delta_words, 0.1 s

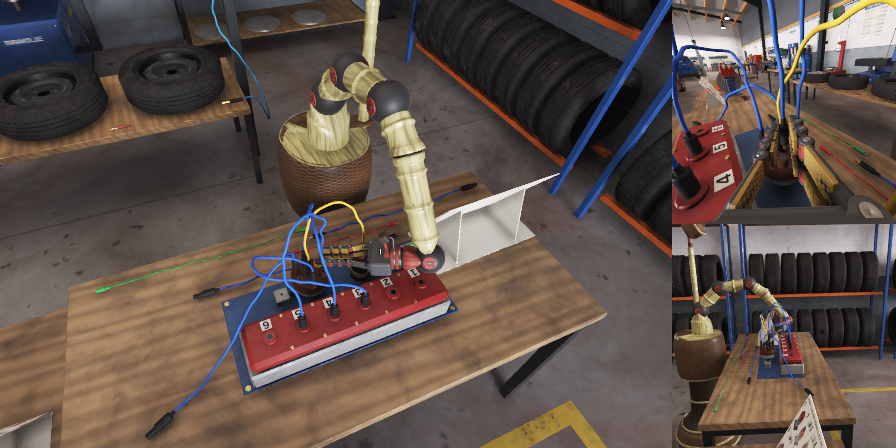R -10 876 646, -97 20 14, 15 1 99, 14. Base. Camera 1059, 1 75 66, 100 -1 0

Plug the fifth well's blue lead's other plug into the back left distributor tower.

R right 0 tipaway 0 close 14 B500500500
